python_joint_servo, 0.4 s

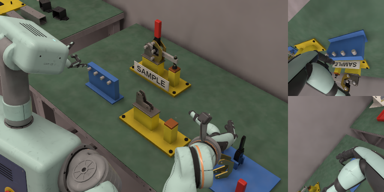R joints -67 54 111 135 140 -60 120, 261 -408 437, 73 67 -15, 56 -71 -42, 81, tips 13 -10 103, 18 89 104, 3 90 105. L joints 27 63 -7 120 84 -62 -103, 555 271 189, 99 -9 -11, 14 69 71, 61, tips 13 11 103, 13 -89 104, 5 -36 63. Torso joints 217. Base. Camera -344 -616 1034, 64 41 -65, 55 -84 1
right.servo_j([-1.161, 0.942, 1.940, 2.360, 2.446, -1.045, 2.099])
right.gripper.move(0.081)
right.move_thumb(0.013, -0.010, 0.103)
right.move_index(0.018, 0.089, 0.104)
right.move_middle(0.003, 0.090, 0.105)
left.servo_j([0.472, 1.100, -0.117, 2.086, 1.466, -1.077, -1.802])
left.gripper.move(0.061)
left.move_thumb(0.013, 0.011, 0.103)
left.move_index(0.013, -0.089, 0.104)
left.move_middle(0.005, -0.036, 0.063)
torso.move(0.217)
base.move(0.000, 0.000, 0.000)

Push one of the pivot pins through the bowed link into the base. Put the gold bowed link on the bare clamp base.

right.servo_j([-1.161, 0.941, 1.939, 2.360, 2.445, -1.044, 2.098])
left.servo_j([0.465, 1.105, -0.125, 2.074, 1.474, -1.081, -1.957])
left.move_thumb(0.013, 0.010, 0.103)
left.move_index(0.014, -0.089, 0.104)
left.move_middle(0.005, -0.037, 0.063)
